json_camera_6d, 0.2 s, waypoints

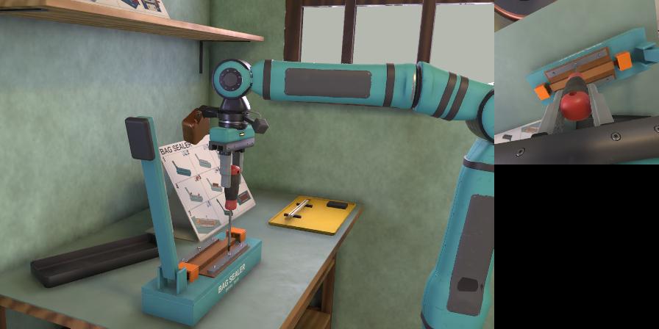R -36 35 1034, -4 98 21, -54 15 -83, 31. Camera 1305, 3 -98 -21
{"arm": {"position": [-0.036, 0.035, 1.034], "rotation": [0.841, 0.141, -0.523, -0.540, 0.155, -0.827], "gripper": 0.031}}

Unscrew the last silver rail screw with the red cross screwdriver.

{"arm": {"position": [-0.037, 0.035, 1.034], "rotation": [0.411, 0.204, -0.888, -0.911, 0.055, -0.409], "gripper": 0.022}}
